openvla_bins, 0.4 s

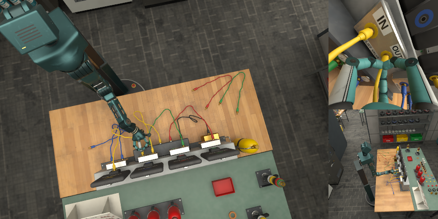R -156 296 1298, 20 96 19, -81 27 -52, 0, tips 0 -8 134, 5 3 132, -9 5 135. Base. Camera 1482, 0 -14 -99

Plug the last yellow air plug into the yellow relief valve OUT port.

128 128 128 128 128 128 42 128 128 128 128 128 128 128 128 128 128 128 128
